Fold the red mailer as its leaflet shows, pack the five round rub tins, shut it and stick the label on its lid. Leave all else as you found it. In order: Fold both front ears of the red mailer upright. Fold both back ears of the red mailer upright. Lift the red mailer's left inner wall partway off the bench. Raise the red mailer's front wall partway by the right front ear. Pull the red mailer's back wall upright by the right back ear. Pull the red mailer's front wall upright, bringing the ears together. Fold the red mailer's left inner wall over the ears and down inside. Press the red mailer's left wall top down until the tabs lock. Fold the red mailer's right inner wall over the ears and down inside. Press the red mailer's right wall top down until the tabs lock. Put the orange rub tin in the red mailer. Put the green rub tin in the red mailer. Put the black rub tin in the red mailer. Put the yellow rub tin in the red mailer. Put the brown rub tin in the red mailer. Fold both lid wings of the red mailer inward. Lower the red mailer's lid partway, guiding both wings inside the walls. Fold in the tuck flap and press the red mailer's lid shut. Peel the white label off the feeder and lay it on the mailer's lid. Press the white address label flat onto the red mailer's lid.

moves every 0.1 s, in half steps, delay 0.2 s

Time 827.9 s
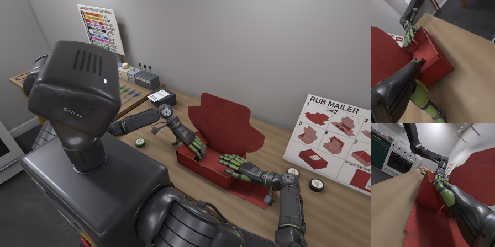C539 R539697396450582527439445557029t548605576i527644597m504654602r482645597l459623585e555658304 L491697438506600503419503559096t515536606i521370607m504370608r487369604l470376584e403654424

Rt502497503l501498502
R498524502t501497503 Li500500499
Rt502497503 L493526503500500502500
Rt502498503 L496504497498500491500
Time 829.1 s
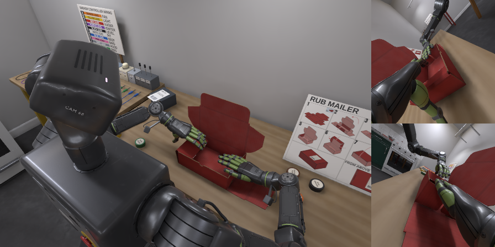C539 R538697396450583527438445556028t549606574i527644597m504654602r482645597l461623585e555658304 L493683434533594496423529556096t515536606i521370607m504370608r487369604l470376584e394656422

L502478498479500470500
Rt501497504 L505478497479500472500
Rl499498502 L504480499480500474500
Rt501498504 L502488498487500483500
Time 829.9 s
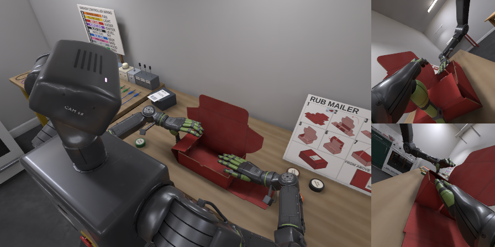C539 R538697396451583528438445555028t549606575i527644597m504654602r482645597l461623586e555658304 L495674433564573475440567544096t515536606i521370607m504370608r487369604l470376584e393663414

hold
Rl498499500
Rt504497503 L502500498
hold
Rt503497503l498498501
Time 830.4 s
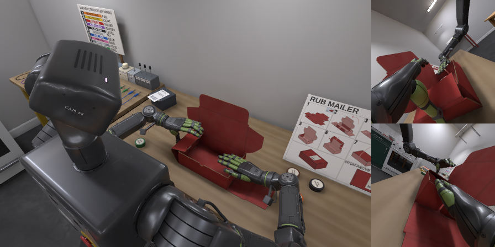C539 R538697396451583528438445556028t549606574i527644597m504654602r482645597l460624585e555658304 L495674433563573475440567544096t515536606i521370607m504370608r487369604l470376584e394663414

Rt503497503l498498501
Rl498499500 L502500500
Rt503497503 Lt500499501i500501501
Rt503498503l498499499 Lt502495505i500505506m500504504r500502502l500499499
Rt502498503l498499499 Lt498488511i500512511m500507508r500508507l500503504
Rl498499499 Lt499483513i500520514m500517513r500512510l501508509
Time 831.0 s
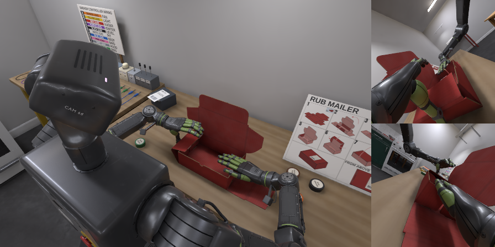C539 R538697396451583528438445555028t549606574i527644597m504654602r482645597l460623586e555658304 L495674433563573475440567544096t515536606i521370607m504370608r487369604l470376584e394663414

Rl498499499 Lt500482511i500516509m500519512r500520514l502516515
Rl498500498 Lt501487507i500508504r500515510l501513511
Rl499500497 Lt501491504i500506502m500508504
Rl499501497 Lt503493503r500504502l500504503
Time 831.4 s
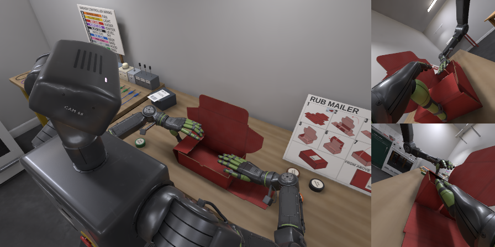C539 R538697396451583528438445555028t549606574i527644597m504654602r482645597l460623586e555658304 L495674433563573475440567544096t514521619i521388622m504386622r487382616l471385594e394663414

Rl499501496 Lt501494502
Rt502497504l500500498 Lt500495502l501503502
hold
hold
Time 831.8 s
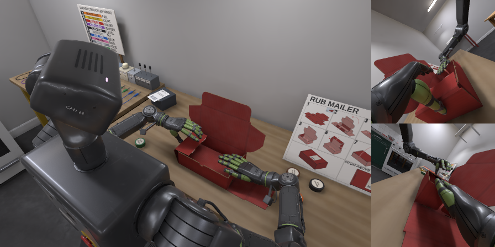C539 R538698396451583527438445556027t550606573i527644597m504654602r482645597l459624583e555658304 L495674433563573475440567544096t516513623i521398625m504394625r487392621l471393600e394663414

Rl501499501
Rt500497505l501499502
Lt499497501i500509500m500512500r500512500l500509505
Rl500499503 L498500500498500498500t499498501
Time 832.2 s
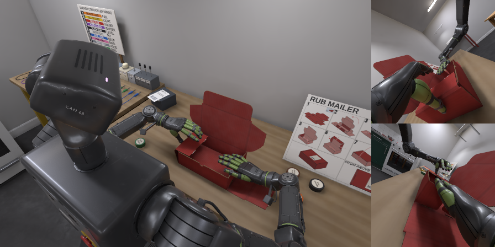C539 R538698396450583526439445557028t551606573i527644597m504654602r482645597l459623581e555658304 L495674433563573475440567544096t516511623i521398626m504394625r487393622l472395602e394663414

L496500501i500510500m500511500r500511500
Rt500497506 L496500501498500498500t500499500i500509499m500512500r500511500l500510503
Rl500498503 L498500502497500495500t500501500i500510500m500512500r500511500l500511503
Rt502496505 L498500502i500510500m500512500r500511500l500509501
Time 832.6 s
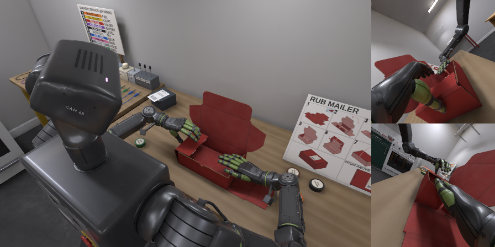C539 R538698396450583526439445557028t551606573i527644597m504654602r482645597l460624582e555658304 L495674433564572474441568544088t515510624i521408626m504406625r487405622l472404607e393664413

Rt499497505l500498503 L498500502498500498500t500492502i500498500m500498500r500504500l500503500
Rt500496505l500498504 L497502504498500498500t500487503i500497500m500495500
Rt504495505l500497504 L497502504497500495500t500485502i500501499m500499499r500501500l500501500
Rt503496505l500498503 L498500502r500503500l500503500
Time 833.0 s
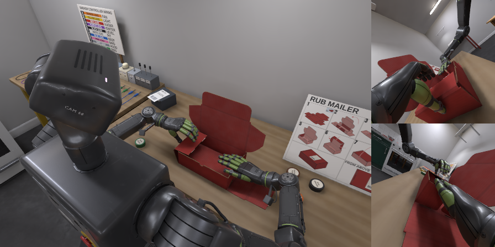C539 R538697396450583527439445556028t551606574i527644597m504654602r482645597l460623584e555658304 L494674433566570473442570542078t515511623i521418626m504418626r488418622l472416609e393664413

L498498502496500497500t500493500m500502500
L498498502496500497500t500495500i500501500m500502500r500503500l500502500
Rt503496504l499499501 L498500502499500496500t500495500i500502500m500502500l500502500
Rt504496504l499498502 L498502502499500496500t500495500m500502500r500502500l500503500
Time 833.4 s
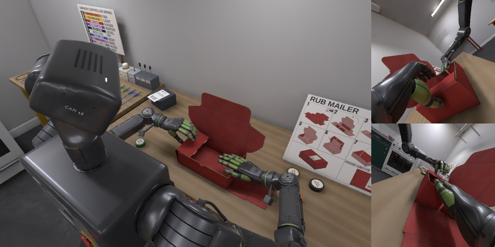C539 R538697396451583527438445556029t551605575i527644597m504654602r482645597l461624584e555658304 L493674434568568472444572541066t515498625i521419625m504417625r488420622l472418609e394665412

Rl499498501 L496502501496500497500t500495500i500503500m500502500r500502500l500503500
Rt503497503l498498502 L496502501496500497500t500495500m500502500r500503500
Rt503496503l498498502 L498502502t501495500i500503500m500503500r500503500l500502500
Rl498497503 L500502500502500500500i500503500m500503500r500503500l500503500
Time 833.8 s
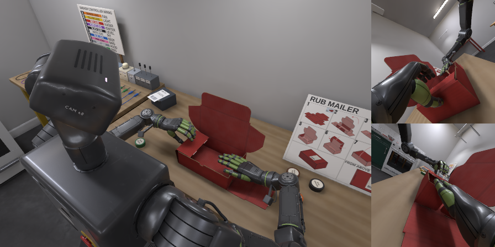C539 R538697396451583527438445556029t552605575i527644597m504654602r482645597l461623585e555658304 L493675435569566470446575539060t515495625i521421625m504419625r488422622l473421609e394665411

Rt503497504l499497503 L503504496505500507500t501495500i500503500m500503500r500503500l500503500
L507504495510500514500t500495500i500503500m500503500r500503500l500504500
Rt502498504l499497503 L509504494515500519500t501495500i500503500m500503500r500503500
Rt502496504 L507506493517500519500t501495499i500503500m500504500r500504500l500503500
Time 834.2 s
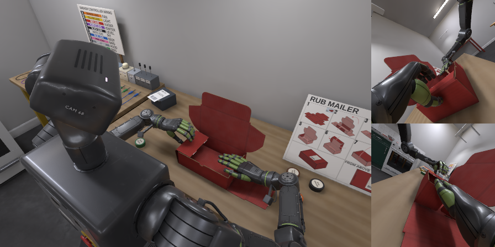C539 R538697397451583527438445556029t551605574i527644597m504654602r482645597l460622585e555658304 L492676435569567471445574540053t515492625i521425625m504423625r488426622l473424609e393665411

Rt502496504 L507506493515500519500t501494499i500504500m500504500r500504500l500504500
Rt502496505l499498503 L509508494512500521500t500496499i500494500m500496500r500492500l500493500
Rt500497504 L509506496511500516500t500497500e497484518
Rt501497504l500499501 L505502497t500498500l500492500
